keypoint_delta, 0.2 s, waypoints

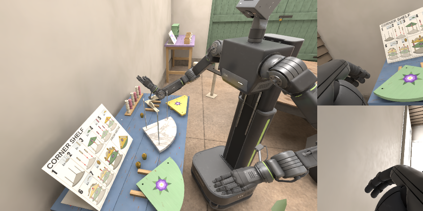R -164 481 1104, -68 -36 64, -27 -68 -68, 42, tips 12 12 105, 20 66 106, 5 67 105, -8 34 55, -18 33 50. L 220 552 319, -44 87 23, 87 35 35, 81, tips 13 10 103, 18 -89 104, 3 -90 105, -11 -90 102, -24 -88 86. Base. Camera 729, -2 55 83, 100 4 0

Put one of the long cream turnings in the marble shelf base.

R494492493503547508498524524t500500500i500500500m500500500r500500500l500500500 L500500500 B500500500
